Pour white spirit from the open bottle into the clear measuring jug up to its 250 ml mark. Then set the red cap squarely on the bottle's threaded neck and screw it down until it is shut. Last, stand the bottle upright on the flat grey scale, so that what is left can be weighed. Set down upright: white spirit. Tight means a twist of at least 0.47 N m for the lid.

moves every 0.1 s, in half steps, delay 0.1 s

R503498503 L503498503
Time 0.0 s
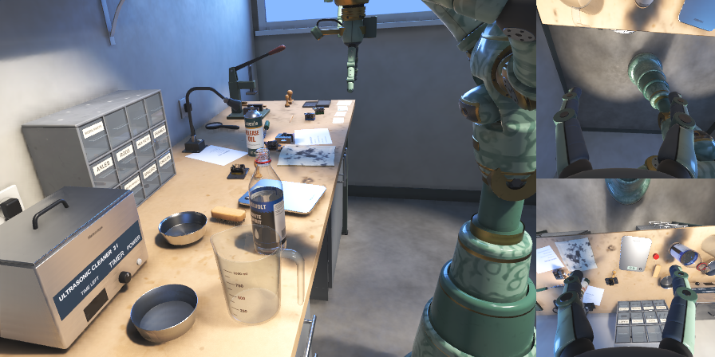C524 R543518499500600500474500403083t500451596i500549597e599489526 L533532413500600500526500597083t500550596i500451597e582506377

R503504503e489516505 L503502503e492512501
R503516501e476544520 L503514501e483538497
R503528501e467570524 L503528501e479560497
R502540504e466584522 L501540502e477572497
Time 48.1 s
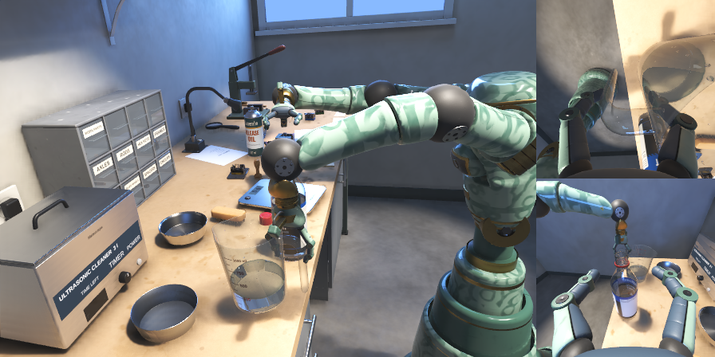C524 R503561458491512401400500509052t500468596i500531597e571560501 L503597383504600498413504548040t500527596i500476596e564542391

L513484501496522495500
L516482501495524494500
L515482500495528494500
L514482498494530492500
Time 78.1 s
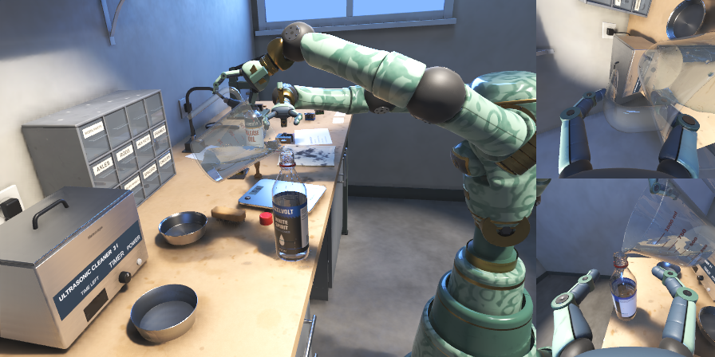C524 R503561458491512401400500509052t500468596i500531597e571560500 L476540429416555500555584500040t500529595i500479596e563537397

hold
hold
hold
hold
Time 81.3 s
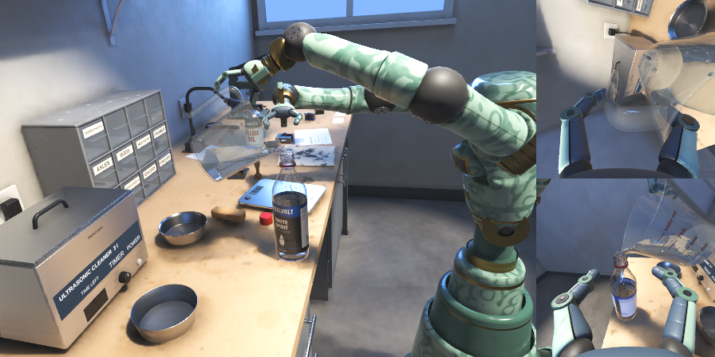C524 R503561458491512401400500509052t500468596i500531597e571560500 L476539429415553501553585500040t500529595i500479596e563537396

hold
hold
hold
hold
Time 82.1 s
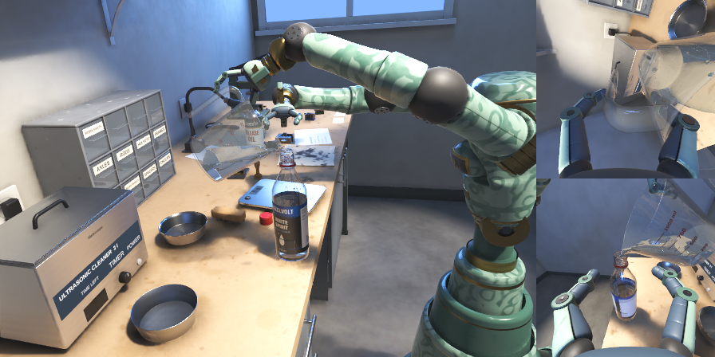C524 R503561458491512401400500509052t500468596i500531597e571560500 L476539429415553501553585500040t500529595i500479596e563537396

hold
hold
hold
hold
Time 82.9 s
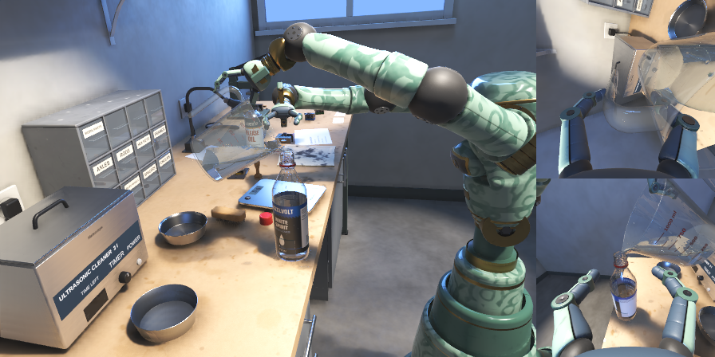C524 R503561458491512401400500509052t500468596i500531597e571560500 L476539429415553501553585500040t500529595i500479596e564537396

hold
hold
hold
hold
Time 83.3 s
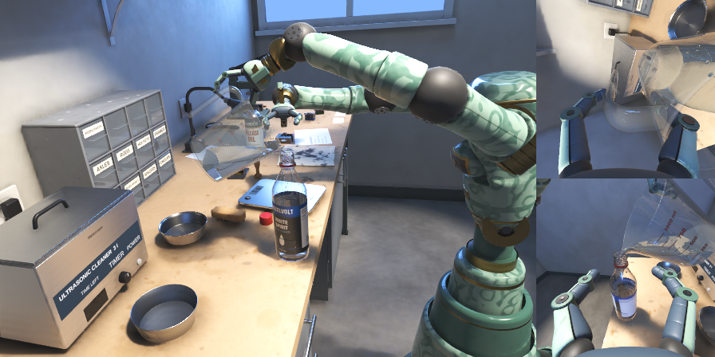C524 R503561458491512401400500509052t500468596i500531597e571560500 L476539429415553501553585500040t500529595i500479596e564537396

hold
hold
hold
hold
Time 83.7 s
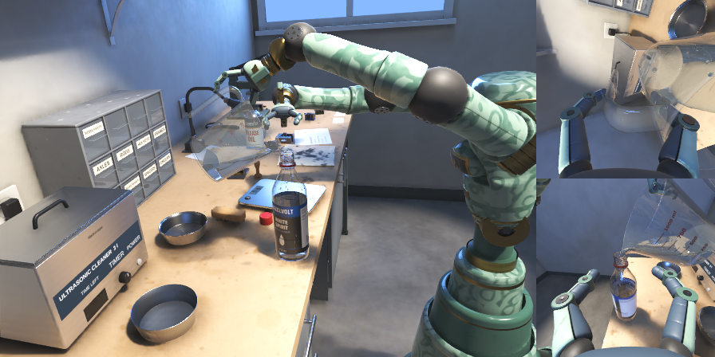C524 R503561458491512401400500509052t500468596i500531597e571560500 L476539429415553501553585500040t500529595i500479596e564537396

hold
hold
hold
L501496502499500498500
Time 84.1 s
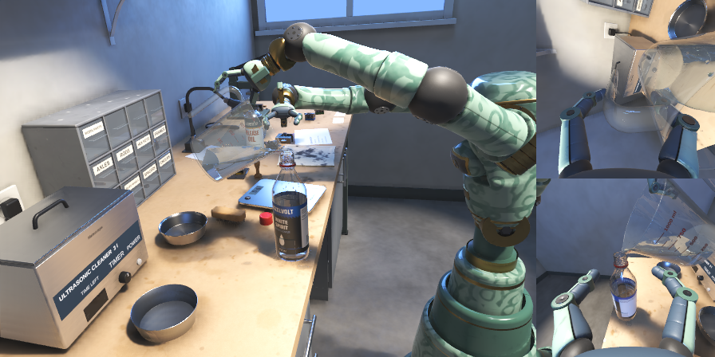C524 R503561458491512401400500509052t500468596i500531597e571560500 L476539429415553501553585500040t500529595i500479596e563537396

L496496502498500496500
L489498500499500494500
L484498499500498491500
L485498491500496491500
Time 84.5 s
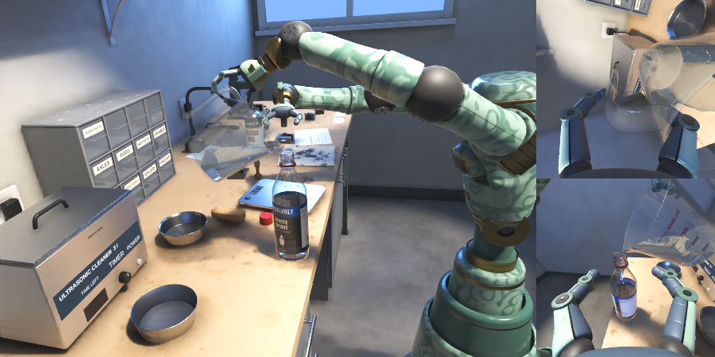C524 R503561458491512401400500509052t500468596i500531597e571560500 L474540429418557500557582500040t500529595i500479596e561536401

L490498483500494491500
L497500469501486493500
L503502459500478496500
L508502450499474494500
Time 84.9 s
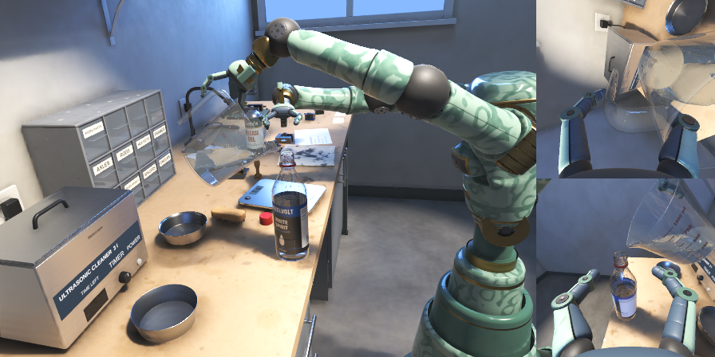C524 R503561458491512401400500509052t500468596i500531597e571560500 L471540424421561494561579505040t500529595i500479596e560536404

L510504445501472493500
L514510443501468493500
L517514442503466492500
L522518442503466492500
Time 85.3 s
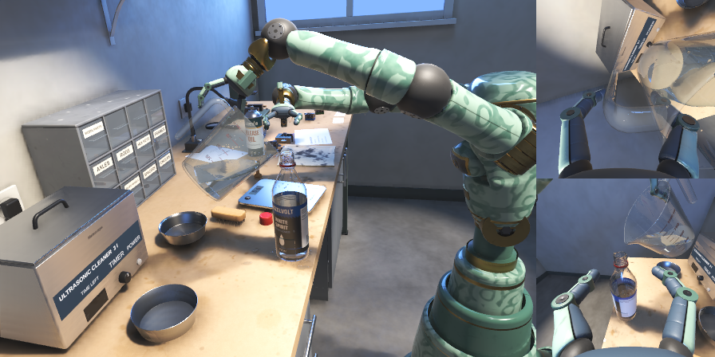C524 R503561458491512401400500509052t500468596i500531597e571560500 L472543411428566477563575520040t500529595i500479596e561536403

L525522443503466492500e495514489
L527524448504466494500
L529528452506466493500
L532528455506464493500
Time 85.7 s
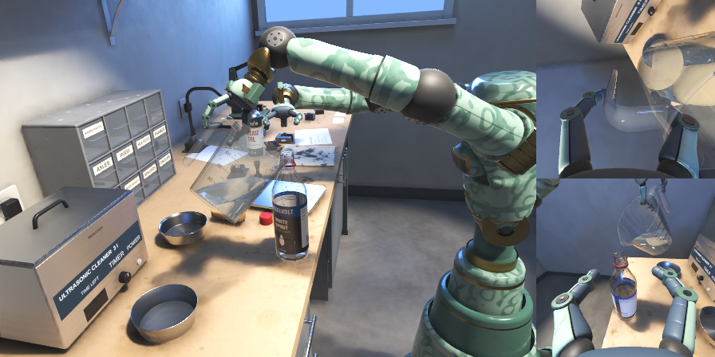C524 R503561458491512401400500509052t500468596i500531597e571560500 L476549398440570462559571538040t500529596i500478596e561538399

L534530458506464493500
L535532462507464492500
L536534464507464492500
L537534470507464492500
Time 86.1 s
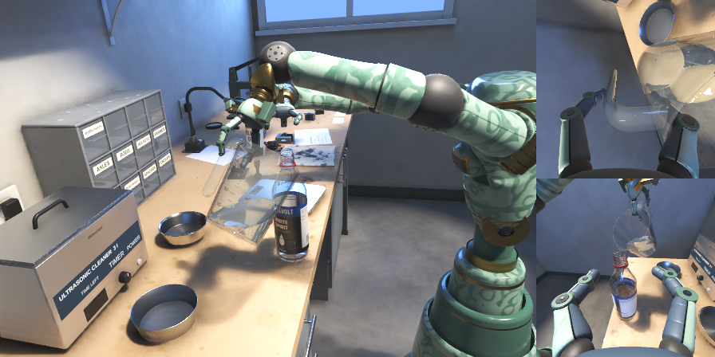C524 R503561458491512401400500509052t500468596i500531597e571560501 L483556388456576452550565556040t500529596i500478596e562540395

L538534472510464493500
L538532476510466493500
L537532481510466493500
L537530485513466494500
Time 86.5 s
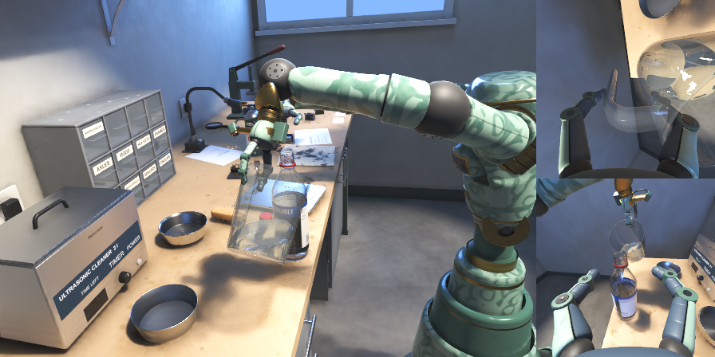C524 R503561458491512401400500509052t500468596i500531597e571560501 L490564382474581447536559572040t500529596i500478596e563542391

L537530485514464496500e498520490
L534530489512464497500e499520492
L533528491513466499500e499508494
L531526497514466498500e502502499
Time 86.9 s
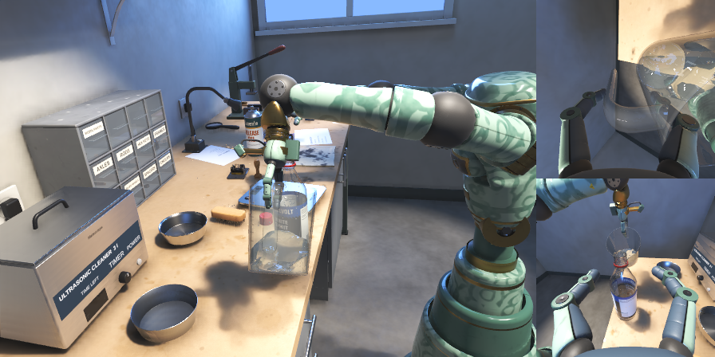C524 R503561458491512401400500509052t500468596i500531597e571560501 L497572379490586450517551584040t500529596i500478596e564545388

L530526499514466498500e503502501
L527526501515466500500e499508498
L525526502514466502500e499504498
L523524503514466502500e498502501
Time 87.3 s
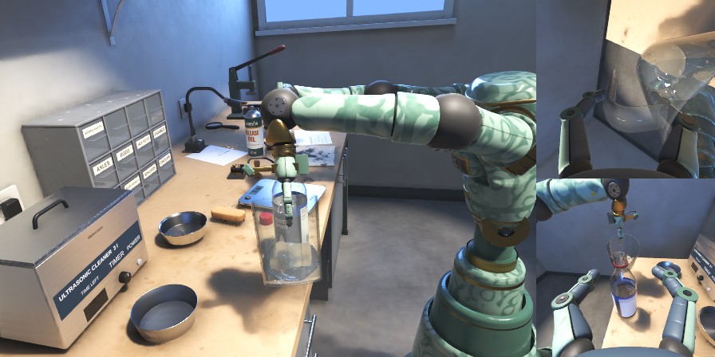C524 R503561458491512401400500509052t500468596i500531597e571560501 L503579378502591459494541591040t500529596i500478596e565545386

L520522506514466502500
L517520508514466502500
L514520507515466504500
L510520508514466507500
